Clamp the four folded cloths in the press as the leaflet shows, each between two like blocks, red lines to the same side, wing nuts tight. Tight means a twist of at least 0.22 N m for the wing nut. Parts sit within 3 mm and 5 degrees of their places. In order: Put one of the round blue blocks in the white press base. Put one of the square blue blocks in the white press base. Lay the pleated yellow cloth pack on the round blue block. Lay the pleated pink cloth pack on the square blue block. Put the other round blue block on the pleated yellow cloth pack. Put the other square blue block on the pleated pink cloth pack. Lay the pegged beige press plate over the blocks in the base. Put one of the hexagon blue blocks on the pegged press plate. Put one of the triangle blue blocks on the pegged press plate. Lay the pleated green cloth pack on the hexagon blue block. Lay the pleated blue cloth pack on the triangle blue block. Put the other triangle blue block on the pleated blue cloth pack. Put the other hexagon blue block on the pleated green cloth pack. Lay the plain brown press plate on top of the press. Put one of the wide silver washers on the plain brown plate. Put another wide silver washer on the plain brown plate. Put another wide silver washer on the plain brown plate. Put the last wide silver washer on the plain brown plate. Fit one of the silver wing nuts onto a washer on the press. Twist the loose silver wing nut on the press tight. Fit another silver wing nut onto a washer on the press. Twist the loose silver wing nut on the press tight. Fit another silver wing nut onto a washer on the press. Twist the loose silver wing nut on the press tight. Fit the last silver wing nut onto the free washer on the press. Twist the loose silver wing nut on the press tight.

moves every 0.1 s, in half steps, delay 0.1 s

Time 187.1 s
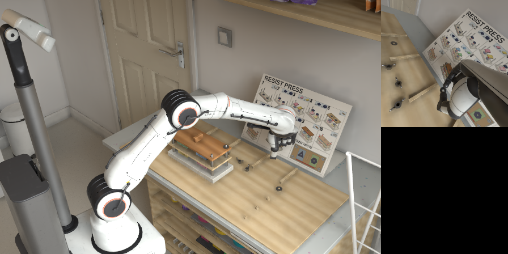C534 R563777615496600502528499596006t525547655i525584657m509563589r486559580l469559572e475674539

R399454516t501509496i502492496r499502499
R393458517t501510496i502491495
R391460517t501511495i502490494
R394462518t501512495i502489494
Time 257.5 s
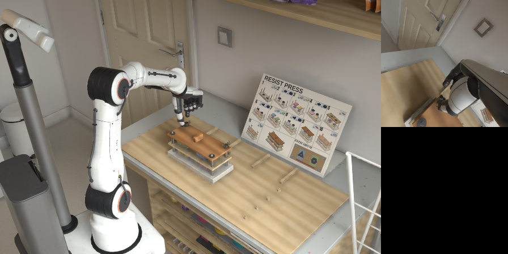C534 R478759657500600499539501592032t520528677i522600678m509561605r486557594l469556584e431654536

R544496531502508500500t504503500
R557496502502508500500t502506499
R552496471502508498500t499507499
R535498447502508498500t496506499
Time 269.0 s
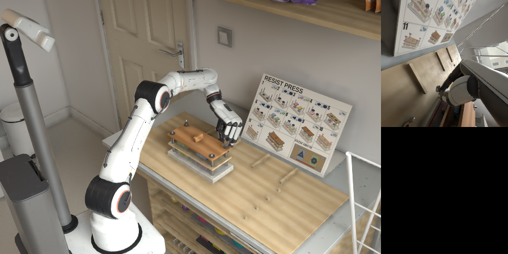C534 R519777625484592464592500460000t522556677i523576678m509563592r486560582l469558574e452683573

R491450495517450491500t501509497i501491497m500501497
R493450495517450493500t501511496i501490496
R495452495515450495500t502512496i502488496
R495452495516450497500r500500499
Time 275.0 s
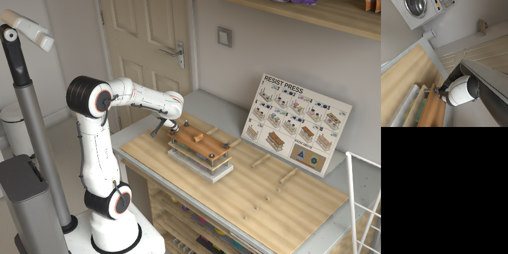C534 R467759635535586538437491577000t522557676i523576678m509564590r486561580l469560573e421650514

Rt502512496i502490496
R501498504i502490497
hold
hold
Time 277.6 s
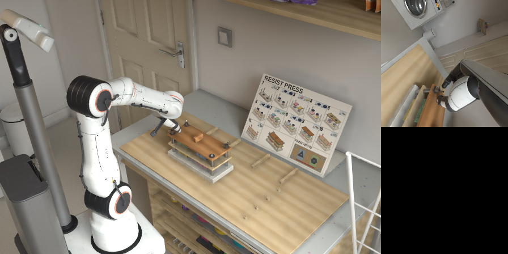C534 R467759635535586538437491577021t522537677i522596678m510561598r486556587l469556580e421650514

Rm499500503r500501505l501500502
Rm500500503r500500503l500500502
Rm500500503r500500503l500500502
Rm500500503l500500502
Rm500501503
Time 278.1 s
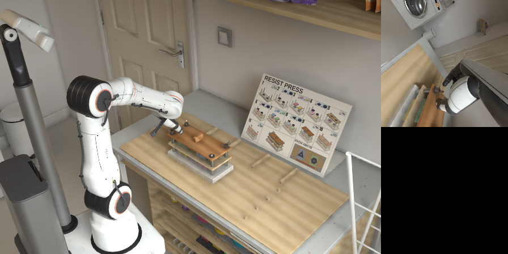C534 R467759635535586538437491577027t521532677i522600678m509561604r486557594l469556584e421650514

Rl501499501
Rm500501502l501499501
hold
R491498493498502502500
R465498486492504510500
R445496487484506515500
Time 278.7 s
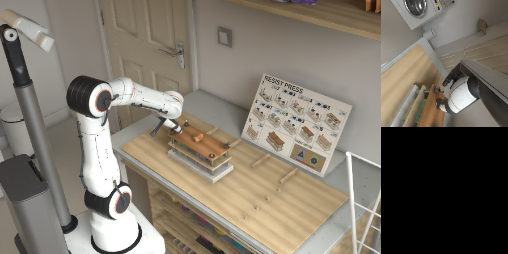C534 R465759634534587536438492578027t521532677i522600678m509562605r486557594l470556585e420650512

R443496510482506515500
R457498534483508517500
R481498554483508517500
R510496559485506519500t500503500
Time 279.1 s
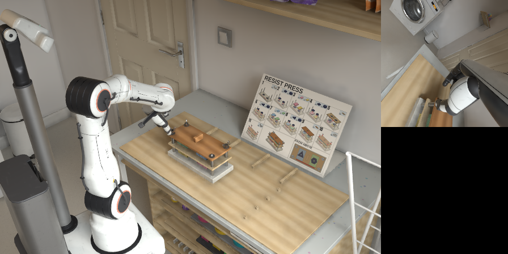C534 R454759638525594523444495582030t521530677i522600678m509562605r486557594l470556585e423650518

R541498548485506519500t499505499
R559498524487508519500
R564498493487508519500t496502499
R551498465487506519500
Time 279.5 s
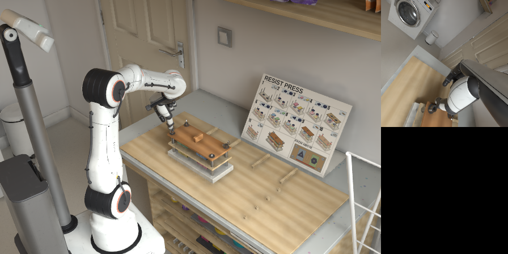C534 R463759645511599508449498586022t523538676i522600678m509562605r486557594l470556585e431653531

R523500447487506519500t497496501
R491500449488508514500t499495501
R461500464493508507500t500494501
R446498491498508502500t502495501
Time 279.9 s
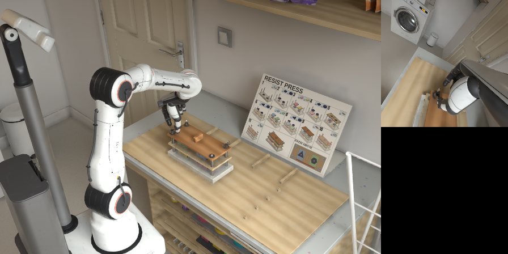C534 R464759636501600500454500589025t518535676i522600678m509562605r486557594l470556585e431652529

R449498521500508500500
R469498542500508500500t505500501
R499498555500508500500t504503500
R528498546500508500500t503506499
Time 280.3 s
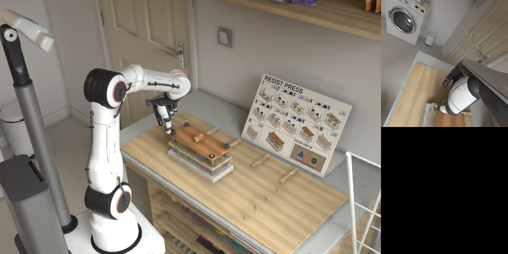C534 R456759641500600499459501591033t521526678i522600678m509562605r486557594l470556585e430653532

R553498523502508500500t500507499
R560498496504508499500t497506499
R551498465504508499500t494503499
R525498445502508500500t494499500
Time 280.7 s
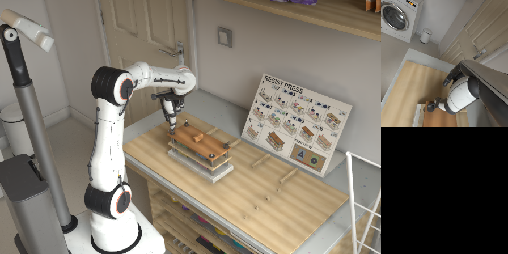C534 R466759645500600500465500594023t525537676i522600678m509562605r486557594l470556585e433653533

R492498443500508500500t496496500
R464500456500508498500t499495501
R449500485500508498500t501494501
R449500513500508500500t503495501
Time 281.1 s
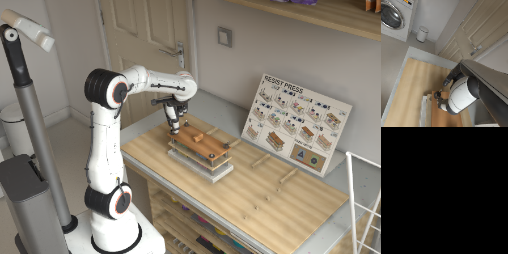C534 R462759636501600500472500596027t517533676i522600678m509562605r486557594l470556585e428651525

R464500541498508500500t504498501
R491498552500508500500t505501500
R523498549500508500500t504504500
R548496530502508502500t502506499
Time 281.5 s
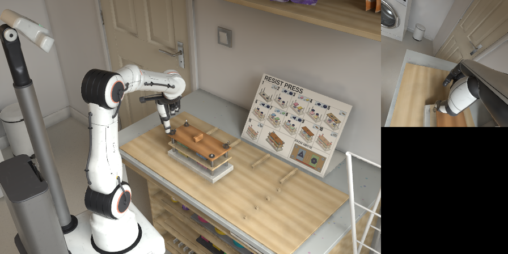C534 R459760645500600499478501598033t525527677i522600678m509562605r486557594l470556585e429652530

R559496502502506500500t498507499
R554498472502506500500t495506499
R532500448502508500500t493501500
R502500441502508498500
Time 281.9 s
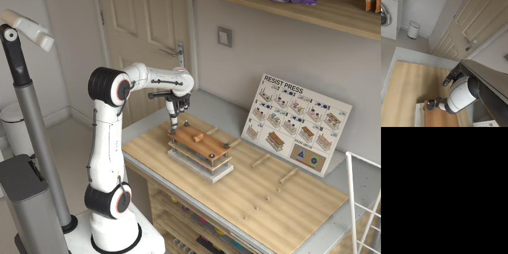C534 R469759643500600499483501599022t524538676i522600678m509562605r486557594l470556585e431652529

R469500451502508498500t497495501
R449500476500508500500t500494501
R446500507498508500500
R461498533498508500500t503496500
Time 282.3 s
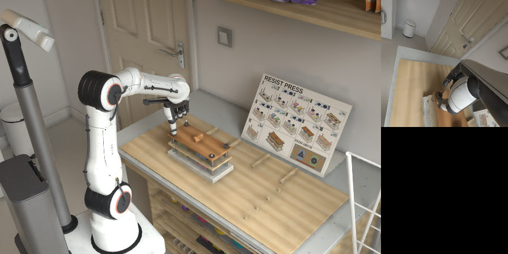C534 R462760636500600500490500599027t517533677i522600678m509562605r486557594l470556585e425651522

R487498551500508500500t504499500
R515498552500508500500t504502500
R543498535502508500500t503505499
R558498508502508500500t500507499
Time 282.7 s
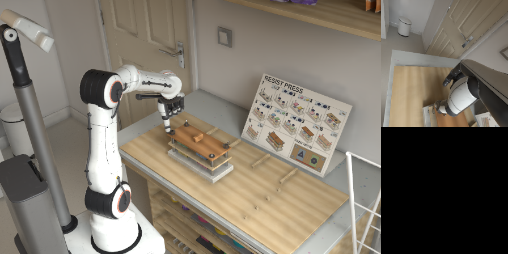C534 R463760647500600499497501600032t525528677i522600678m509562605r486557594l470556585e428652529

R557496476502508500500t497507499
R538498453502506500500t495503500
R506500440502506500500t495499500
R477500447502508498500t496496500
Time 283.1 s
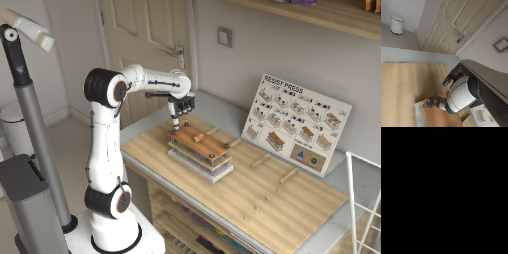C534 R470759639500600500503500600022t521538676i522600678m509562605r486557594l470556585e428651525

R455500475500508498500t499495501
R453500496498506500500t501495501
R472500501t502496501
Rt504498500
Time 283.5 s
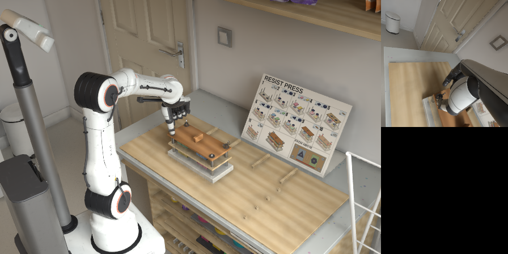C534 R463760637500600500507500600028t517532676i522600678m509562605r486557594l470556585e424650520

Rt504499500
Rt504500500
R501498496i500495500
R506502489t502501500i500490500
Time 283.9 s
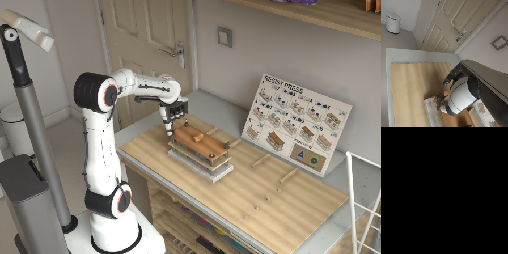C534 R463760637500600500507500600030t521530677i522599678m509562605r486557594l470556585e424650520

R509504482t501501500i500488500
R511504480t500503500i500497500
R511502482500504500500t500512499i500494498m500500498r500500498l500500498
R506500489500514500500t500504500i500495500m499500500r500501500l501500500
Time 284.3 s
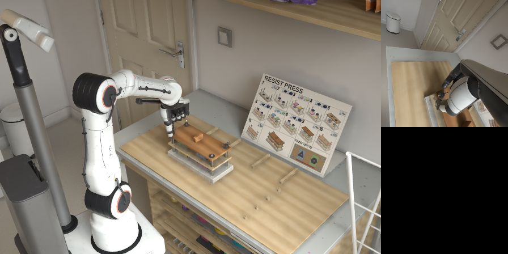C534 R465760633500600500508500600020t522534676i522589678m509562605r486557594l470556584e423650518

R501500494500524498500t500506500i500496500r500500501l500500501
R499502496500528498500t500508501i500498501m500500501r500500501l500500501
R499502496500530500500t500503500i500496499
R500502498498532500500t501511497i502486496m500500497r500501496l500500497
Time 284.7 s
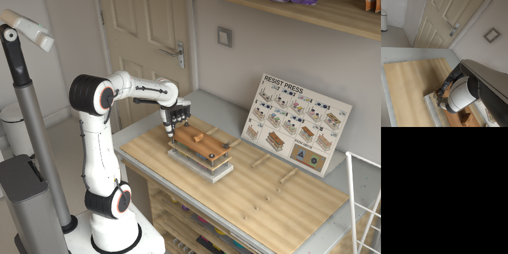C534 R465760633500600500525500597010t522542677i523585678m509562605r486557594l470556585e422650515

R502502498498532500500t502520493i504476492m500499495r500500496l501501496
R501502496500530498500t502523493i504474491r500500496
R499502494500530498500t503519494m500500495r500500496l501501496
R497502494498534498500t504516495i503479492m500500495r500500496
